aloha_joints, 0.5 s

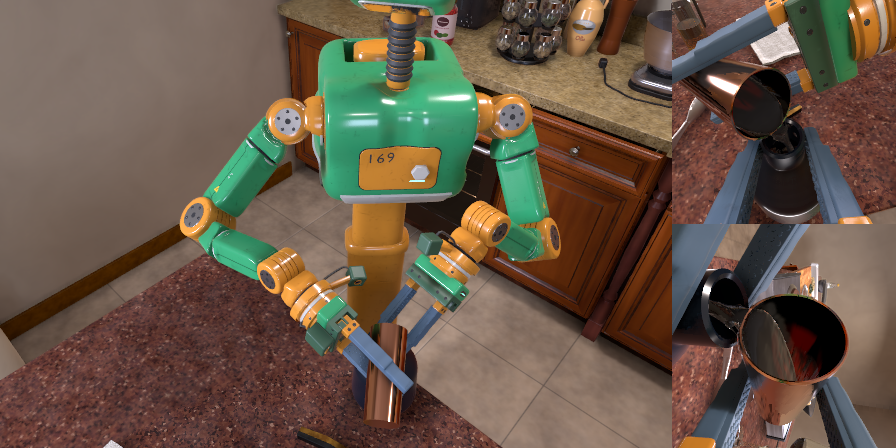R joints 31 44 -41 113 -129 31 -79, 478 -38 1085, 68 68 -29, 29 11 95, 48. L joints 30 18 -37 126 -141 79 4, 392 -42 1061, 47 -65 -60, -82 -58 -1, 37. Torso joints 892. Camera 846 -128 1695, -75 2 -66, 3 100 0
[0.528, 0.321, -0.644, 2.193, -2.456, 1.386, 0.077, 0.46, 0.549, 0.776, -0.722, 1.976, -2.256, 0.532, -1.372, 0.61, 0.892]

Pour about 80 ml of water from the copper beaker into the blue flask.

[0.533, 0.319, -0.646, 2.187, -2.454, 1.393, 0.078, 0.34, 0.551, 0.772, -0.721, 1.979, -2.269, 0.539, -1.372, 0.48, 0.892]
